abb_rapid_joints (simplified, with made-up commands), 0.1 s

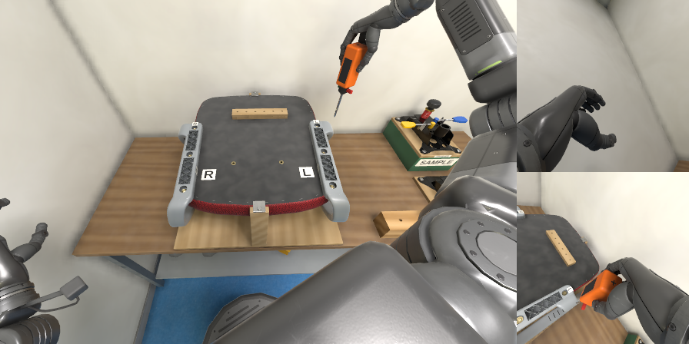R joints 88 79 -55 76 88 -84 -3, 452 -561 473, 0 8 -100, 100 0 0, 36, tips 15 21 124, 24 71 126, 6 72 126, -10 43 56, -22 41 51. L joints -15 26 -1 130 -63 -21 97, 447 277 352, 95 -8 -29, -30 -23 -93, 60, tips 15 -9 124, 21 -84 125, 4 -84 125, -13 -85 121, -28 -87 109. Torso joints 366. Base. Head -29 50. Camera 59 -40 714, 56 -31 -77, -49 -87 0
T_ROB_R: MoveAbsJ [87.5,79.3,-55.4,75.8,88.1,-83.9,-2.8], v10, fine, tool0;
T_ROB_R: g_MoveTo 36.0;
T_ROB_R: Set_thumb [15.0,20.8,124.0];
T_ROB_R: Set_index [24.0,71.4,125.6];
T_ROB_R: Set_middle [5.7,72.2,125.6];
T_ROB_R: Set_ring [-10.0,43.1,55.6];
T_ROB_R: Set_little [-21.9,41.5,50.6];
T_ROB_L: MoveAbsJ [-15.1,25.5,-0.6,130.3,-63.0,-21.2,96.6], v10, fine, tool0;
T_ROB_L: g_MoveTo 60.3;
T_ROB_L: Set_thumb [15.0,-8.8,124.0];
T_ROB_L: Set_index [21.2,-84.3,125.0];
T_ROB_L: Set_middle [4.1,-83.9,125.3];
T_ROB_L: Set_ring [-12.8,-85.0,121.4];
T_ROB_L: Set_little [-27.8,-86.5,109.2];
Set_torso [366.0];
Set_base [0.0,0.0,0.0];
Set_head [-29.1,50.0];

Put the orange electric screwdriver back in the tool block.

T_ROB_R: MoveAbsJ [87.7,79.4,-55.3,76.2,88.1,-84.2,-2.5], v30, fine, tool0;
T_ROB_R: g_MoveTo 21.0;
T_ROB_R: Set_thumb [17.1,52.5,113.2];
T_ROB_R: Set_index [21.9,55.7,121.5];
T_ROB_R: Set_middle [5.0,56.1,120.1];
T_ROB_R: Set_ring [-10.0,43.1,55.3];
T_ROB_R: Set_little [-21.4,41.5,50.7];
T_ROB_L: MoveAbsJ [-15.4,25.5,-0.3,130.4,-63.1,-21.0,96.8], v20, fine, tool0;
T_ROB_L: g_MoveTo 60.0;
T_ROB_L: Set_thumb [15.8,-9.6,124.0];
T_ROB_L: Set_index [21.2,-84.4,125.0];
T_ROB_L: Set_middle [4.1,-84.7,124.8];
Set_base [-3.5,2.3,-0.9];
Set_head [-29.2,50.0];
